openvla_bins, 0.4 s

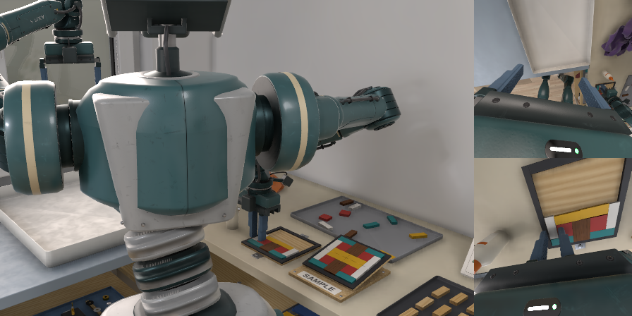R 53 195 1331, -1 95 30, 66 23 -71, 22. L -406 -163 1280, -1 95 30, 95 -8 30, 110. Base. Camera 611, 1 -95 -30

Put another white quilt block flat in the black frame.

130 120 127 129 129 129 50 128 128 128 128 128 128 255 128 128 128
